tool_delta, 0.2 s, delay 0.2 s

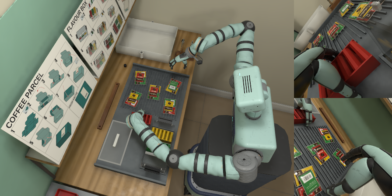R 215 1136 916, 0 100 0, -100 0 0, 63, tips 12 1 104, 18 77 106, 3 77 105. L -4 1318 655, 0 100 0, -21 0 -98, 81, tips 12 7 104, 20 -98 100, 3 -79 105. Base. Camera 1343, 2 85 52, 100 -2 0

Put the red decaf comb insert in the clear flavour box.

R500500500500500500501t500500500i500500500m500500500 L500499493499500500494t501498500i498514505m500495500 B500500500
